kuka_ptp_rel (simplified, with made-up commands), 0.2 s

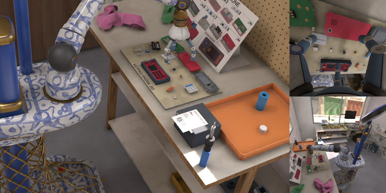R joints 133 -53 111 84 42 73 76, 578 33 60, 1 -15 -99, -15 -98 15, 116, tips 0 -66 147, 57 33 147, -57 33 147. Torso joints 547. Base. Camera -265 -1440 1351, 32 66 -68, 93 -35 10

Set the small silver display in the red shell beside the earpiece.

PTP_REL {A1 -0.77, A2 -0.66, A3 -1.17, A4 -0.08, A5 1.81, A6 1.33, A7 11.14}
GRIP(100.0)
SET_thumb({thumb_x 0.0, thumb_y 3.4, thumb_z 0.1})
SET_index({index_x -4.9, index_y -2.0, index_z 0.0})
SET_middle({middle_x 4.8, middle_y -2.7, middle_z 0.0})
